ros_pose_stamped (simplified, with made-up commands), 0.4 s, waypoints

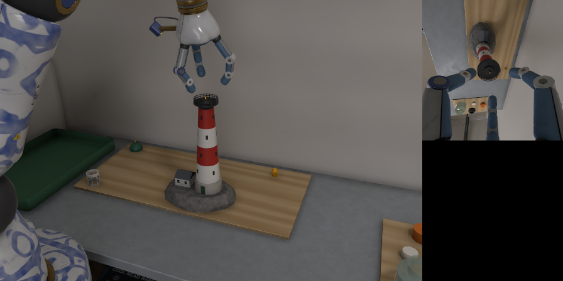R 508 -180 316, 19 -6 -98, 89 -41 20, 67, tips 0 -41 146, 36 20 146, -36 21 147. Base. Camera -252 -513 571, 83 35 -44, 38 -92 -2
pose: {position: {x: 0.5075, y: -0.1802, z: 0.3163}, orientation: {x: 0.837, y: 0.537, z: 0.064, w: 0.077}}
gripper: {position: 0.0670}
thumb: {thumb_x: 0.0000, thumb_y: -0.0414, thumb_z: 0.1464}
index: {index_x: 0.0365, index_y: 0.0203, index_z: 0.1464}
middle: {middle_x: -0.0358, middle_y: 0.0206, middle_z: 0.1465}
base: {forward: 0.0000, left: 0.0000, turn_left: 0.000}

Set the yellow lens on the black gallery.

pose: {position: {x: 0.5363, y: -0.1957, z: 0.3467}, orientation: {x: 0.827, y: 0.533, z: 0.104, w: 0.144}}
gripper: {position: 0.0668}
thumb: {thumb_x: 0.0000, thumb_y: -0.0408, thumb_z: 0.1461}
index: {index_x: 0.0374, index_y: 0.0207, index_z: 0.1465}
middle: {middle_x: -0.0365, middle_y: 0.0208, middle_z: 0.1465}
base: {forward: 0.0005, left: 0.0005, turn_left: -0.001}
